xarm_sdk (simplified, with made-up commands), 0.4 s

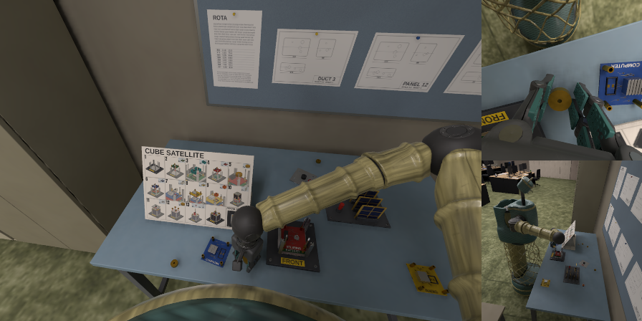R 393 87 41, 0 0 -100, 39 92 0, 36. Base. Camera 130 25 744, 70 22 -68, 30 -95 0
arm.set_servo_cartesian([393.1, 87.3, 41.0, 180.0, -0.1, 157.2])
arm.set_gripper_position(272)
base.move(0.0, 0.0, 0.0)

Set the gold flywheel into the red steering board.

arm.set_servo_cartesian([413.8, 62.3, 120.2, 179.8, -0.1, 147.3])
arm.set_gripper_position(1)
